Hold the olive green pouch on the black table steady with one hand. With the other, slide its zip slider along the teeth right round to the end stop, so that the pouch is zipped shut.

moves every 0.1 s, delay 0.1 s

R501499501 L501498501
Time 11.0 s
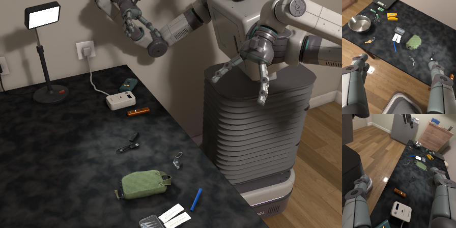C535 R471616551549549428435466432126t500425646i512574647m488574647e478662635 L543617450454576454421490561126t500575645i512426647m488426647e659605472

R500502501e497501506 L500502501e499496501
R499510501e491506514 L499509501e500497509
R498519501500500499500e486514518 L499517501500500499500e499504515
R498525501e485521516 L498523501e498513517
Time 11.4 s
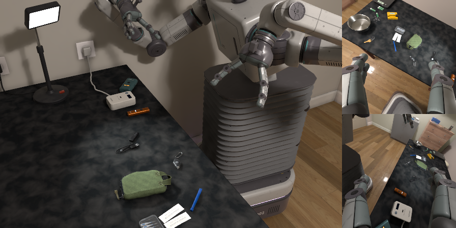C535 R471619551549549429435466432126t500425646i512574647m488574647e477663638 L543621450455576454421490561126t500575645i512426647m488426647e659604474

R498528501e486524514 L498527501e498520518
R501498503 L497502503e495496489
R502503501
L496503499
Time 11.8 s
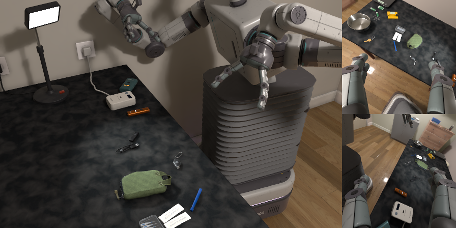C535 R471621550550549429435466432126t500425646i512574647m488574647e475666640 L543623450454576454421490561126t500575645i512426647m488426647e661606479

R500499502
hold
R501499501 L501498502
R501498494500501499500
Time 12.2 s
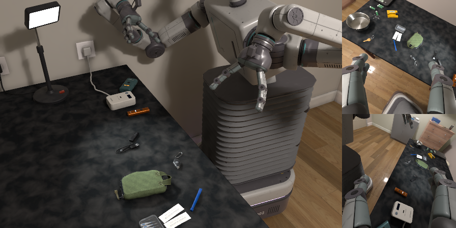C535 R471621550550549429435466432126t500425646i512574647m488574647e475666640 L543623450455576454421490561126t500575645i512426647m488426647e659605477

R503496482501504497500e496494494
R506495467503508494500e493490490
R508496452504511492500e492487486 L501499500
R510497441504513491500e492483482
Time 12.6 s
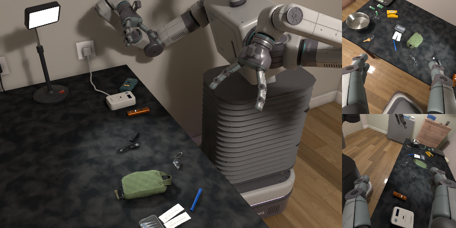C535 R472620540547548426428473436126t500425646i512574647m488574647e473664638 L542623450455576454421490561126t500575645i512426647m488426647e659605477

R513499434504516491500e491479480
R516502430503518490500e491478478
R518506428503519490500e491476477
R518510431501518491500e493474477
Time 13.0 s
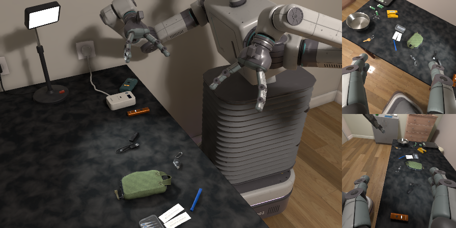C535 R477621510536547419412488454126t500425646i512574647m488574647e469655629 L542623450455576454421490561126t500575645i512426647m488426647e659605477

R518513435500518492500e495473478
R517516442498517493500e496473480
R515517452497515495500e497475483
R512517462496512496500e498478485
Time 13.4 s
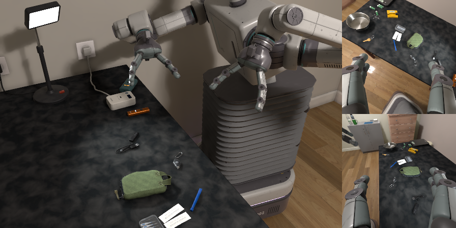C535 R484628482520544413403499477126t500425646i512574647m488574647e467643619 L542623450455576454421490561126t500575645i512426647m488426647e659605477

R509515470495509496500e500482487
R506512479496507497500e500486490
R505508486497505499500e501489492
R503504493e501495495
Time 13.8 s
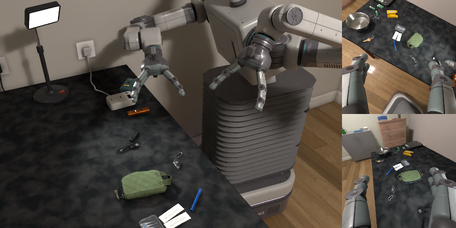C535 R487635469510539408401503490126t500425646i512574647m488574647e466634614 L542623450455576454421490561126t500575645i512426647m488426647e659605477

Re501499498
hold
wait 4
R501498502
R502497503
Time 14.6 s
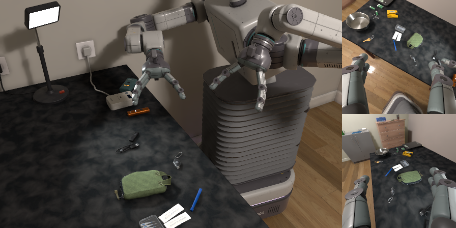C535 R487635468509538408400503491126t500425646i512574647m488574647e466632613 L542623450455576454421490561126t500575645i512426647m488426647e659605477

hold
hold
hold
R500500501 L501500501
R500507501500500499500e498512498 L500506501500500499500e498499504
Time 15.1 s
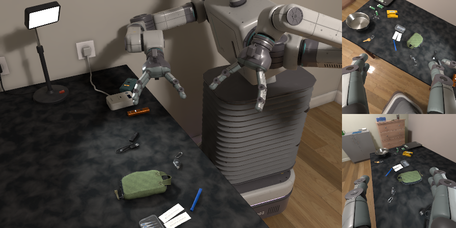C535 R487635468509538408400503491126t500425646i512574647m488574647e466632613 L542623450455576454421490561126t500575645i512426647m488426647e659605477

R499517501e494525496 L499515501e496505511
R498526501500500499500e491534495 L497523501500500499500e495515514
R499527500e490535495 L498526500e496523516
R501523501e490532495 L500523500500500500500e496528514
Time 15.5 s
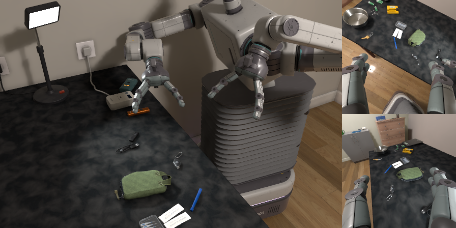C535 R486645468510538408401505491126t500425646i512574647m488574647e464641612 L541632450456577454421492561126t500575645i512426647m488426647e659608481

R502516501500500500500e489529494 L502518501e494532509
R502515502e489529494 L503517502e492538503
R502517502e489530494 L502517502e491544498
R502511502499500501500e488527493 L503513501500500501500e490545496
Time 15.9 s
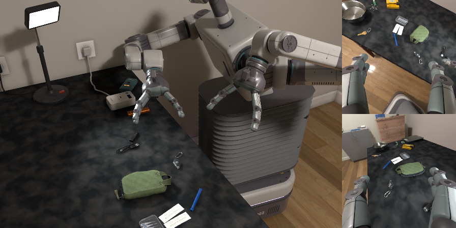C535 R486654468510538408401505491126t500425646i512574647m488574647e459654610 L542641450456577454421491561126t500575645i512426647m488426647e657623486

R504502502e491519492 L504505502e491535496
R504495502 L504497502499500501500
R503493502500500501500
R502497502500500501500
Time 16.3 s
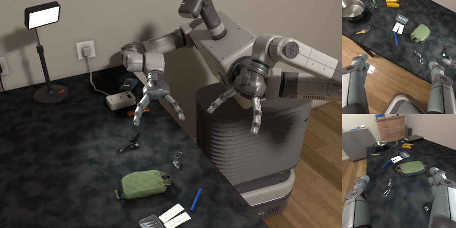C535 R487655468510537408400504491126t500425646i512574647m488574647e455662608 L542643450455576454421490561126t500575645i512426647m488426647e654639486

hold
hold
L499500501
R501499501
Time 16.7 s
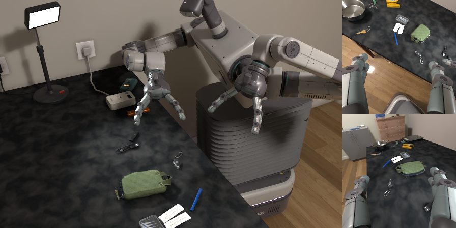C535 R487656468509538408400503491126t500425646i512574647m488574647e455661608 L543644450455576454421491561126t500575645i512426647m488426647e654638486

hold
hold
hold
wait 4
L497499497502498502500t500494500i500506500m500506500e495495489
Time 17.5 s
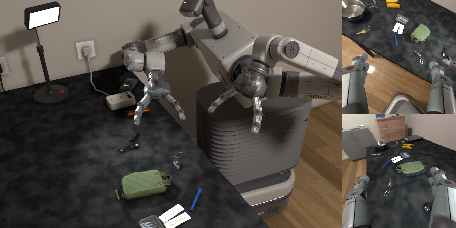C535 R487656468509538408400503491126t500425646i512574647m488574647e455661608 L542644450455576454421491561126t500575645i512426647m488426647e654638486

L491499492503495503500t500489500i500511500m500511500e492493478
R500499501 L484500487505492505500t500488500i500512500m500512500e487485473
L479501484507489506500t500490500i500511500m500511500e486473476
L476501482508487507500t500493500i500511500m500511500e483468476
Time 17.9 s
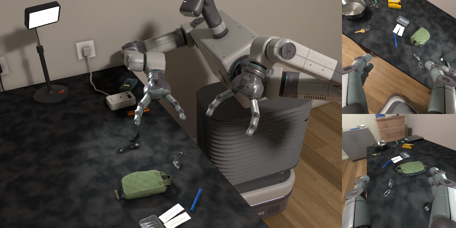C535 R487656468509538408400503491126t500425646i512574647m488574647e455661608 L539644446455577454418484555112t500565646i512436647m488436647e651636480

L474500483508486507500t500495500i500511500m500511500e479471473
L473501484509486507500t500495500i500511500m500511500e475474470
L473502485509486507500t500494500i500511500m500511500
L473502485509486507500t500492500i500511500m500511500
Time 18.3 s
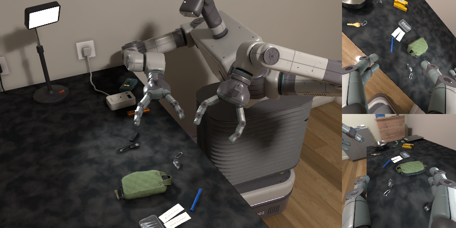C535 R487656468509538408400503491126t500425646i512574647m488574647e455662608 L527645439457579456411470534091t500557646i512449647m488449647e643624470

L474502487509486506500t500492500i500511500m500511500
L473503489509486506500t500491500i500512500m500512500
L473503490509486506500t500491500i500512500m500512500
L473504491509485505500t500491500i500512500m500512500
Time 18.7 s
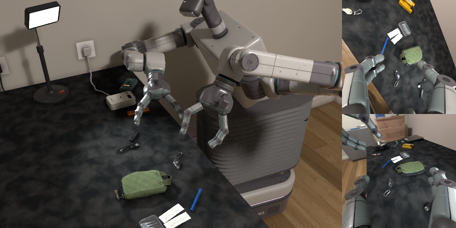C535 R487656468509538408400503491126t500425646i512574647m488574647e455661608 L515647432459581458409459509069t500548646i512462647m488462647e632617459

L474504492509485504500t500491500i500513500m500513500
L473504493509485505500t500489500i500512500m500512500e464503471
L474505493509486505500t500488500i500506500m500506500
L474505494509485504500t500487500i500504500m500504500
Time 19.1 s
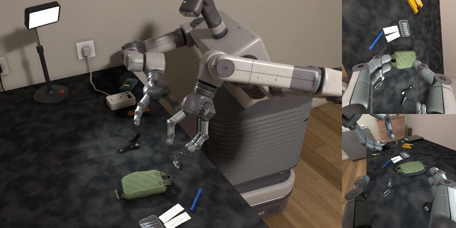C535 R487656468509538408400503491126t500425646i512574647m488574647e455661608 L503650428463584461413454483043t500537646i512476647m488476647e618615448

L474505495509485503500t500487500
L474506496509485503500t500493498i500507498m500507498
L476506496509485503500t500497500i500501500m500501500e466501486
L476506497509484503500t500498500e468491492
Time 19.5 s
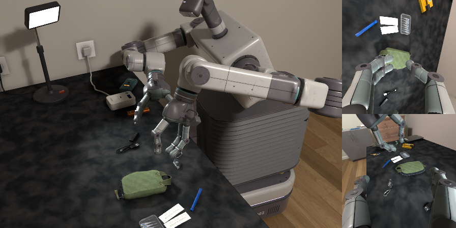C535 R487656468509538408400503491126t500425646i512574647m488574647e455661608 L491653426467588466422454457024t500522646i512481647m488481647e603617439

R502499501 L477507498509484502500
R503500497 L477508499509484502500i500499500m500499500
R505502493 L476508499509484502500
R507505487 L477509499509484501500
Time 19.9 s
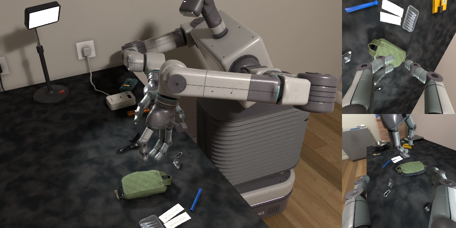C535 R487656468509538408400503491126t500425646i512574647m488574647e455661607 L481657424473592471437460433022t500521646i512481647m488481647e591610438

R509507483 L478509499509484501500
R509507482499501500500 L479508499509484500500
R510507483 L481508499508483500500
R510507483 L481509500508483500500
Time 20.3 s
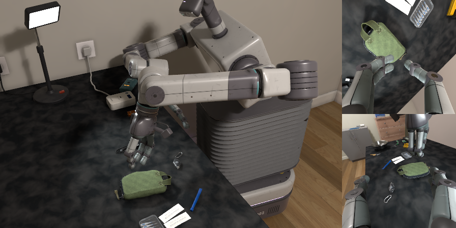C535 R490659460509537408400503492126t500425646i512574647m488574647e458662601 L471661423479595478456471415022t500521646i512481647m488481647e578603440

R509508483 L482509500508483499500
R509508482499500500500 L483510500508483498500
R509508483 L484510500508483498500
R510508483 L486509499508483498500
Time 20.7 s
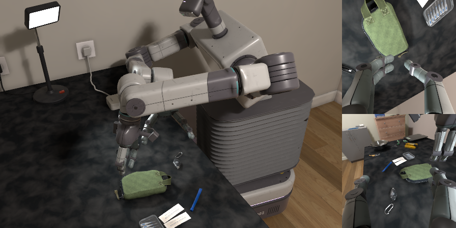C535 R494663452509537407400503492126t500425646i512574647m488574647e462663594 L462667423487598485480483404022t500521646i512481647m488481647e565600442

R510507482499501500500 L487510499507483497500
R509507483 L488510499506484496500
R509507484 L490509500506485496500
R507506485 L492507500505487497500
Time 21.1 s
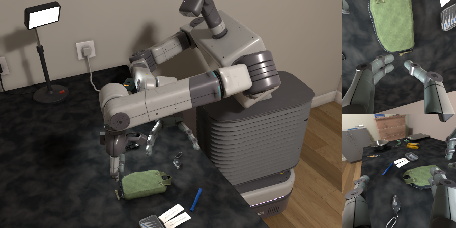C535 R498668444508536407400504492126t500425646i512574647m488574647e467664587 L456672422495600494505494400022t500521646i512481647m488481647e553601444

R507506486 L495505500504489497500
R506504490 L497504500502492498500
R504501494 L498502500501495499500
R502499498 L500500501501497499500
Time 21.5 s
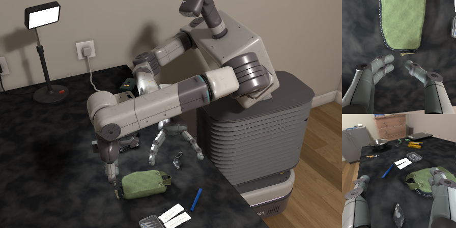C535 R500671437508536407400503493126t500425646i512574647m488574647e471664581 L453675422500600499521499402022t500521646i512481647m488481647e546603445

hold
L501498501
hold
R501499502
R502505499
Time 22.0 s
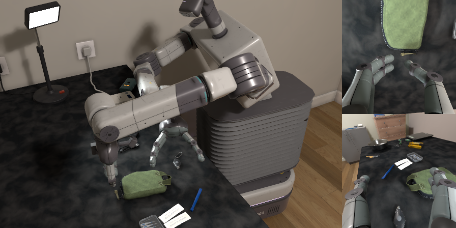C535 R500671436508536407400503493126t500425646i512574647m488574647e472664581 L453676422501600500524500403022t500521646i512481647m488481647e544603445

R503511497
R503514496
R502513496499501500500
R502509498
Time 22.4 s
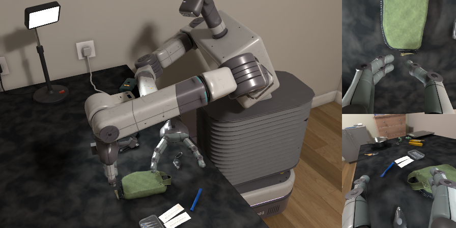C535 R501677434508536407400504493126t500425646i512574647m488574647e473666580 L453676422501600500524500403022t500521646i512481647m488481647e544603445

R502505501
hold
hold
hold
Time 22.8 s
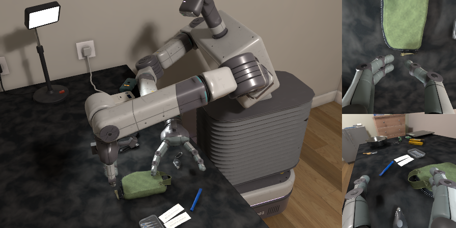C535 R501679434507535407400503493126t500425646i512574647m488575646e474667579 L453676422501600500524500403022t500521646i512481647m488481647e544603445

Rm500498501
L501498501
R501501501m500497501 L502500500
R501503501 L502501499500500501500
R501503502m500496501 L502502498
R501503502m500496502 L502503497
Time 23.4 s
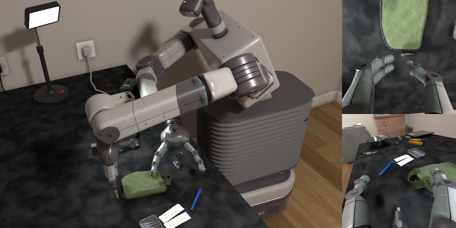C535 R501679434507535407400502493126t500425646i512574647m488576646e474667579 L453676422500600500524500403022t500521646i512481647m488481647e545604445

R501504502 L502503497
R501504502m500495502 L502502498499499500500
R500504502 L502502499
R500505501m500494503 L501503500
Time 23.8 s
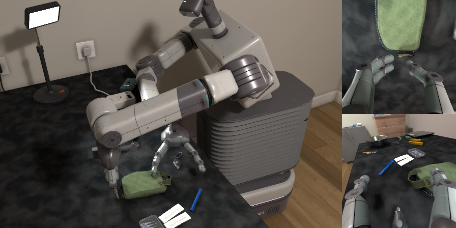C535 R501679434507535406400502493126t500425646i512574647m488576646e474668579 L454678420500600500524500403022t500521646i512481647m488481647e545604444

Rm500494503 L501503501
R501504502m500493503 L501503501
R501504502m500492503 L501503501
Rm500492503 L501503501
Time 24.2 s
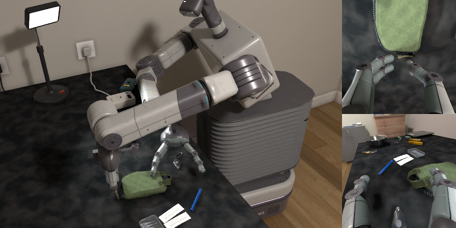C535 R501680434507535406400501493126t500425646i512574647m488576646e474668579 L454680420500600500524500403022t500521646i512481647m488481647e545605444

R502505502m500492503 L501503501
Rm500491503 L501503501
L501503501
L501503501
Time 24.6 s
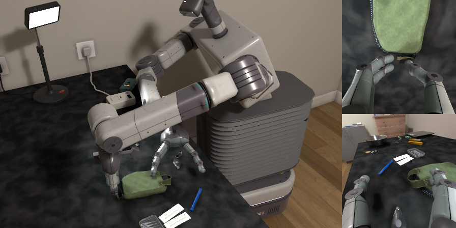C535 R501680434507535406400500493126t500425646i512574647m488576646e474668579 L454683420500600500524500403022t500521646i512481647m488481647e545606444

Rm500490503 L501503501
L501503501
L501503501
Rm500489504 L501503501
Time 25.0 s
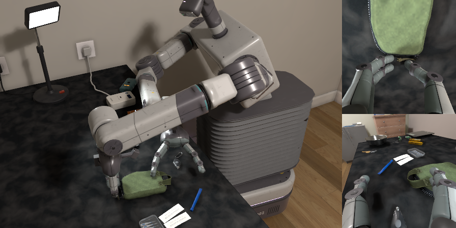C535 R501680434507535406400500493126t500425646i512574647m488576646e474668579 L454685420500600500524500403022t500521646i512481647m488481647e544606444

R502505502
L501498501
hold
Rm500488505
hold
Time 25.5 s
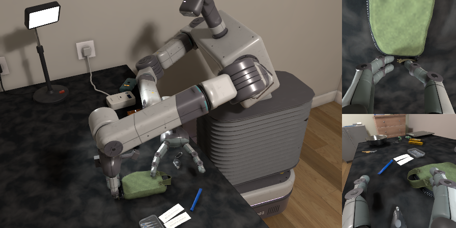C535 R501680434507534406400500493126t500425646i512574647m488576646e474668579 L454686420500600500524500403022t500520646i512481647m488481647e544606444

Rm500487505
Lt500499499
L500499501t500495500i500504500m500504500
Rm500487504 Lt500495500i500505500m500505500
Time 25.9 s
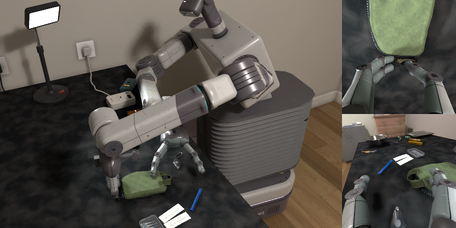C535 R501680434506535406400500493126t500425646i512574647m488575646e474668579 L454686420500600500524500403022t500520645i512481647m488481647e544606444

L500499500t500495500i500505500m500505500
Lt500495500i500505500m500505500
Rm500487504 Lt500495500i500505500m500505500
Lt500495500i500505500m500505500
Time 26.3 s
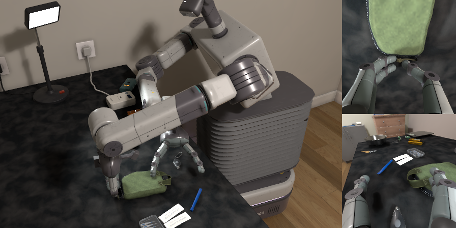C535 R501680434506535406400500493126t500425646i512574647m488574646e474668579 L454686420500600500524500403010t500514646i512487647m488487647e544607444

Lt500495500i500505500m500505500
Lt500495500i500505500m500505500
Lt500500499i500500499m500505500
Rm500487505 Lm500505500
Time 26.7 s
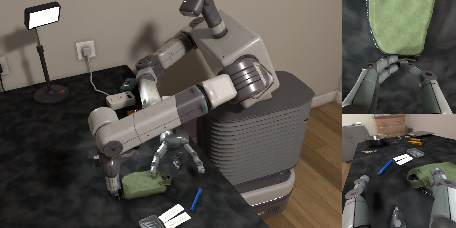C535 R501680434506535406400500493126t500425646i512574647m488574646e474668579 L454685420500600500524500403002t500510646i512490647m488493647e544607444

Lm500506500
Lt500499500i500501500m500504500
Rm500486505 Lt500489496i500509497m500507496
Lt500479490i500516493m500513492
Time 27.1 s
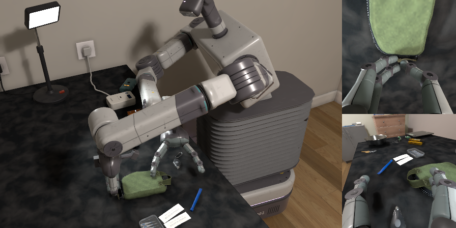C535 R501680434506535406400500493126t500425646i512574647m488575647e474668579 L454686420500600500524500403000t500511645i512489646m488498647e544607444

Lt500474485i500521490m500518489
Lt500477486m500515491
Rm500486504 Lt500483490i500516493m500511494
Lt500488494i500512495m500508496
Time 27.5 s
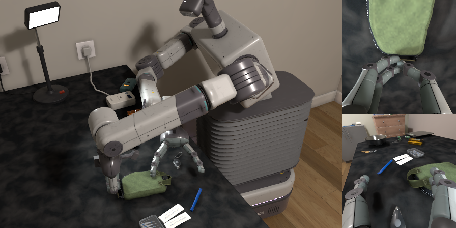C535 R501680434506535406400500493126t500425646i512574647m488575647e474668579 L454686420500600500524500403000t500505643i512492646m488501644e544607444

Rm500486504 L500499501t500492496i500509496m500505497
L500497501t500495498i500506498m500502499
L500494501t500499500i500503499m500500501
L499492501
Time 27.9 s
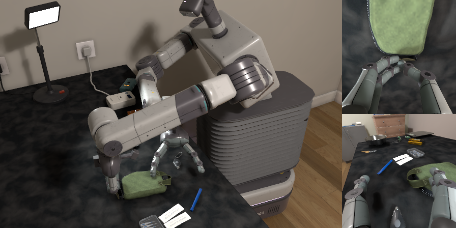C535 R501680434506535406400500493126t500425646i512574647m488574646e474668579 L454685420500600500524500403000t500506644i512492646m488500645e544607444

L499493501t500498499m500501500
Lt500496498i500503499m500503498
Lm500504498
Lt500495498i500504499
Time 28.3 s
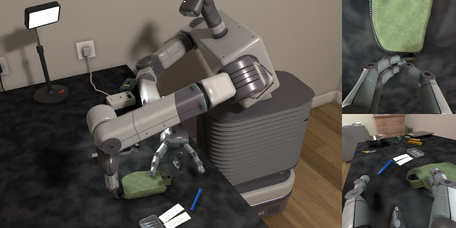C535 R501680434506535406400500493126t500425646i512574647m488574646e474668579 L453683420500600500524500403000t500506644i512495645m488499645e544606444

Lt500494498m500505498
Lt500493497i500504499
L502498501t500493496i500504498
Rm500486505 L502497501t500492496i500505498m500506497
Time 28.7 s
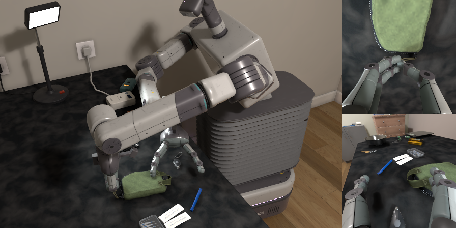C535 R501680434506535406400500493126t500425646i512574647m488574646e474668579 L453683420500600500524500403000t500505644i512496645m488499646e544606444

Lt500491496i500506498
Li500506497m500507496
Lt500490495i500507497
Lt500489495m500508496
Lt500491495i500506497m500506496
L500498501t500501498i500497499m500497499
Lt500512501i500488501m500486501
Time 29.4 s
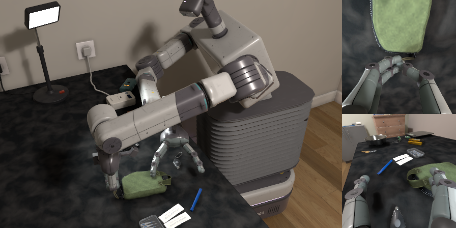C535 R501680434506535406400500493126t500425646i512574647m488574647e474668579 L453683420500600500524500403000t500504644i512497645m488499645e544606444

L499499500t500517502i500484502m500483502
Lm500484502
Lm500491501
L500498501
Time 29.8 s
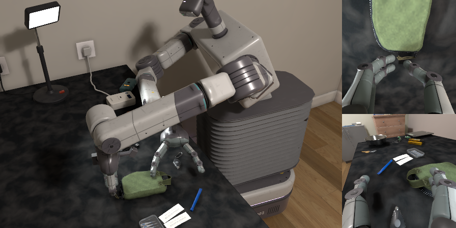C535 R501680434506535406400500494126t500425646i512574647m488574647e474668579 L453683420500600500524500403020t500519645i512482646m488483647e543606444

Lt500500501i500499500m500499500
Lt500499500
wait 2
L501500500
L500502500
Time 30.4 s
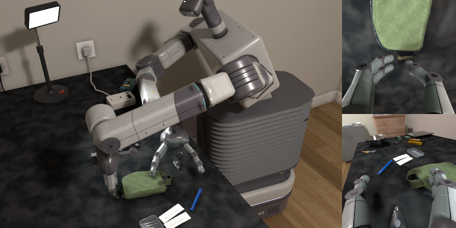C535 R501680434506535406400500494126t500425646i512574647m488574647e474668579 L453683420500600500524500403022t500520646i512481647m488481647e543606444

L500504500
Rm500485504 L500504500
L501504500
L501504501
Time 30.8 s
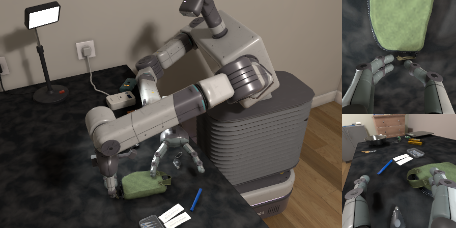C535 R501680434506535406400500494126t500425646i512574647m488574647e474668579 L452685419500600500524500403022t500520645i512481647m488481647e543607444

Rm500486504 L501503501
L501498501
hold
hold
